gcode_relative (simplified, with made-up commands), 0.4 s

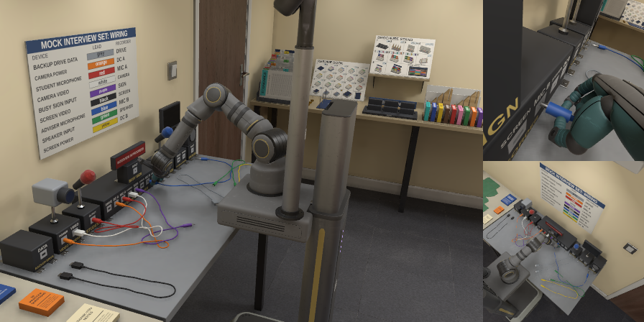R 557 -69 30, 48 -1 -87, -1 -100 0, 3, tips 14 28 89, 15 49 91, 5 38 53. Base. Camera -338 1420 806, 31 -88 -36, -94 -35 4

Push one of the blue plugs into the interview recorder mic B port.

G91 G1 X6.9 Y0.9 Z0.2 A0.0 B0.0 C0.0 S0.0
